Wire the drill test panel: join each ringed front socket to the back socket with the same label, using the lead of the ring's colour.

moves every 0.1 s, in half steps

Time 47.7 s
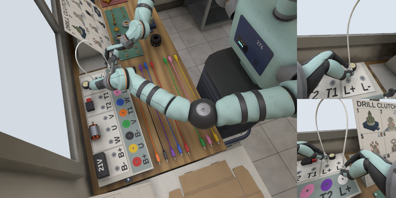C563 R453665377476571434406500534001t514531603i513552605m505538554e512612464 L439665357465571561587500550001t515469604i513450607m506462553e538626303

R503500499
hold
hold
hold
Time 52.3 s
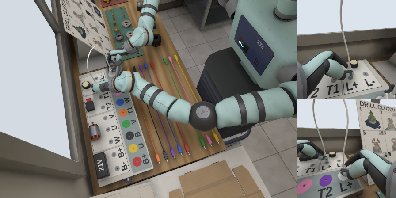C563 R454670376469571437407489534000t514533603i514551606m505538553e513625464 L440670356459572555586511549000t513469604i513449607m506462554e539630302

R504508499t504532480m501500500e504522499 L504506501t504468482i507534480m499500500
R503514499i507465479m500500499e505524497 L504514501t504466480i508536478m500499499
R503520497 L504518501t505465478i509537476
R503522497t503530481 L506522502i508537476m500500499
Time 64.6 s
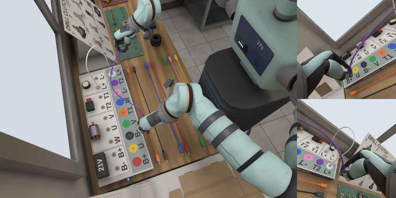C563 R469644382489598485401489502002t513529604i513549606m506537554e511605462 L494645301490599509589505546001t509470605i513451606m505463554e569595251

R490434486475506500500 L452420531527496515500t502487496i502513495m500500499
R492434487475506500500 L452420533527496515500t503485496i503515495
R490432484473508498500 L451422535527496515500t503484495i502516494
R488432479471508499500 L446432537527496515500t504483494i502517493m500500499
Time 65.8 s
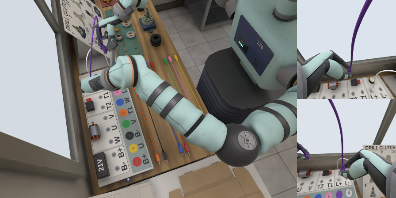C563 R457625366485576436402499521002t513529604i514549606m506538553e509607458 L449625331465575555584500554000t506470604i514453606m505462553e545602276

R497588491491502501500m500499501 L489590509506498506500e493554508
R505592497494502500500 L502594501505498504500t506486496i502513495
R504592499496502501500 L504594499505500504500t505490498i501509497
R503588499496502501500m500500501e507552498 L504590499503500503500t506491498i501508497
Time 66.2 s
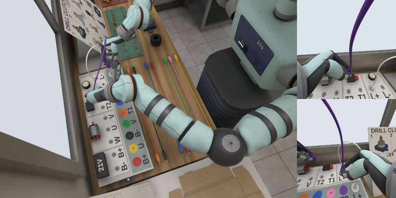C563 R457646364484572432403500523002t513529604i513549606m506537554e510620459 L447645332462572559584500554000t506470604i514453606m505462553e545615276

R502584501 L504586499m500500501
R504570501497500501500 L504570499502498501500
R504552501 L504554499
R504534499 L504534499
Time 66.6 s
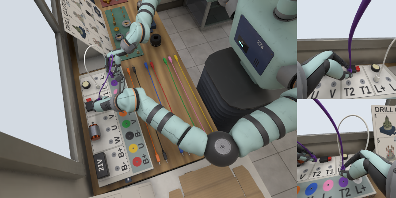C563 R457662364484570431403500523002t513529604i513549606m506537554e512629459 L447662332461571559584500555001t508471605i514452606m505462554e546625277

R503520499 L503518499
R503506499 L503508499
hold
hold
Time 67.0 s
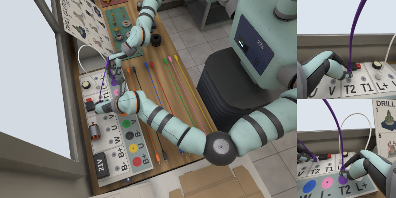C563 R457665364483570431403500523002t513529604i513549606m506537554e513631459 L447665332461571559583500555001t508471605i514452606m505462554e546627278

hold
hold
hold
hold
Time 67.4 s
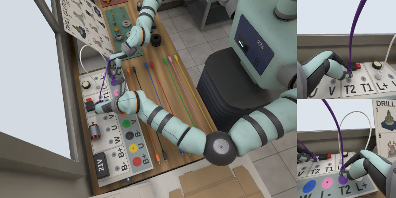C563 R457665364483570431403500523002t513529604i513549606m506537554e513631459 L447665332461571559583500555001t508471605i514452606m505462554e546627278

L505494497
hold
hold
hold
R503498499502500501500 L503498499501500496500
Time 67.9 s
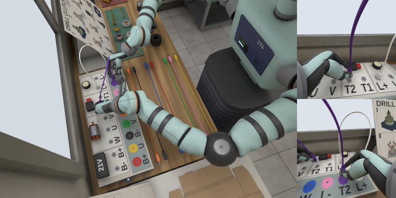C563 R457665364483570431403500523002t513529604i513549606m506537554e513631459 L447665332461571559583500555001t508471605i514452606m505462554e546627278

R503500499 L501500498504500489500e491482510
R503504499504500501500 L501502498505500478500
R503506499505500504500 L499502497505500472500
R503508499 L499504497505500477500t503488496i502510497
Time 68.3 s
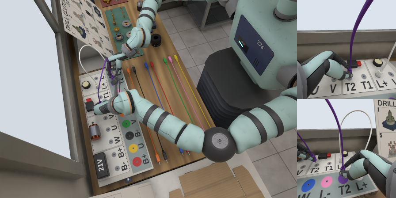C563 R457667364483572433403498523002t513529604i513549606m506537554e512632458 L447666331472574561582486555001t508471605i514452606m505462554e543622281

R503512499501500503500 L503510499504500482500t503487496i502511497
R503512499 L504510501503500490500t503490497i501509497
R503508499 L503508499501500496500
R503506499 L503506499
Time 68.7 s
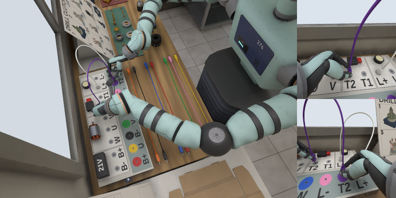C563 R457670364482572433403497523002t513529604i513549606m506537554e513634458 L447669331479574563581477554000t508470605i514451606m505462554e542623284

L504502499m500500501
R503502499t500507498i501492497
Rt500509498i502490497m500500499 L503500499t503489497i501511497
R503500499t500510497i502489496 Lt503487496i501512496m500500499
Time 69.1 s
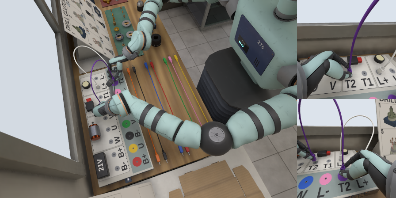C563 R457670364482572433403497523001t514529604i513549605m506537554e513635458 L447669331479575563581477554001t508470605i514451606m505462555e542623284

Rt500512497i502488496 Lt504486495i502513495
Rt501513496i502487495 Lt504484495i502514495
Rt501514495i502486494m500501499 Li502515494m500500499
Lt504484494i502516494
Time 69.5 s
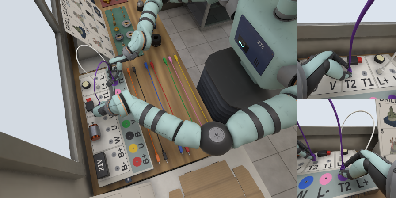C563 R457670364482572433403497523001t514529604i514548605m506538553e513635458 L447669331479575563581477554000t508470605i514452606m505462554e542623284

hold
Ri502486495
hold
hold
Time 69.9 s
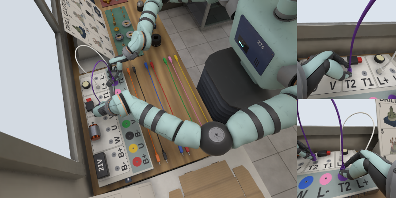C563 R457670364482572433403497523001t514530604i514549605m506538553e513635458 L447670331479575563581477554000t508469604i516452606m505462553e542623284

hold
R503500499t501517494i503482493 L502498501t505480493i501519492
R503502499t502528487i505472485m500499501 L503500503t507470485i503530483m500500501
R504508499t504535480i507465477 L503506503t509463478i505536476
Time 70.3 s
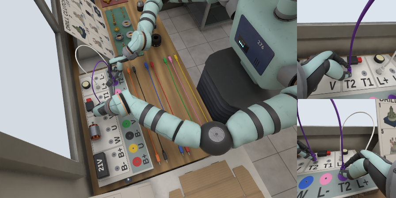C563 R457670364482572433403497523001t514530604i513548605m506538553e513635458 L447670332479575563581477554000t506468604i515452606m505462553e542623284

R504514499i508465477e497504495 L504514501i506537475m500499500
R503522497m500500499 L502520501t516465479i506533477m500500499
R503524497t505535480 L501518503t513484490i502508493
R504528499 L503516503t508489494i500497504m500502500
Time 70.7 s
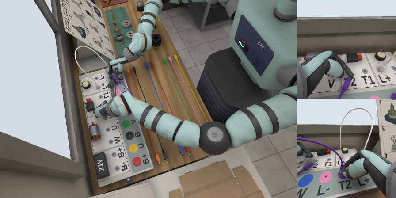C563 R457672364481572433403496523000t515531604i514549606m506537553e513636458 L447674332479575563581477554000t509447594i520484587m506460553e542625285

R505530497 L501514503i499497504
R503516497 L500502500i499499502
R503506497 L503492499t503518510i495477515m500504509
R503502497 L503488497
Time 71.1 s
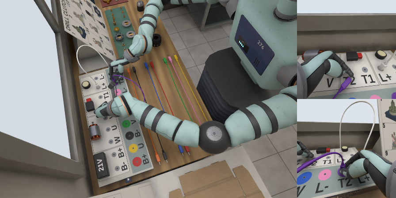C563 R457675364481572433403496524000t516532604i513549606m506537552e513637457 L447675333479575563581477554000t510450597i518479594m505461555e542626285

R503498499 L501488498t503515508
R503498499 L501490498t504506502i498490504m500500503
R503498497 Li499492504m500500499
Lm500500498
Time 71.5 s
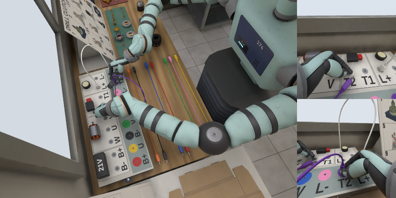C563 R457674364481572433403496524000t515532604i513549606m506537552e513637457 L447674332479575563581477554000t507458601i516468601m505463561e542626285

Lt504505502i500493503m500500497
Lt504505503i500492503
R503496499500500500500 Lm499500500
Lt504501502i501495503m500500499
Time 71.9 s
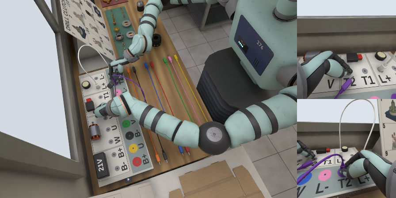C563 R457674364481572433403496524000t515531604i513549606m506537552e513637457 L447674332479575563581477554000t507459602i516466602m505463559e542626285

Lt504501501
hold
Lt503505502i500493503
Rt502530484i507468481m500501500 Lm500500502
Rt501526488i506472486 Lm500500503
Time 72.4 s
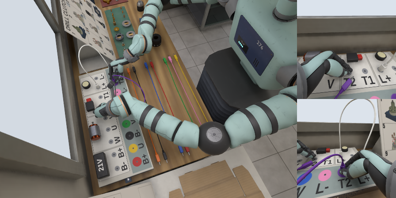C563 R457674364481572433403496524000t515531604i513549606m506538552e513637457 L447674332479575563581477554000t508460603i517462604m505463559e542625285

hold
Ri506471485 Lt502503501m500500502
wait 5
Li501495502
hold
hold
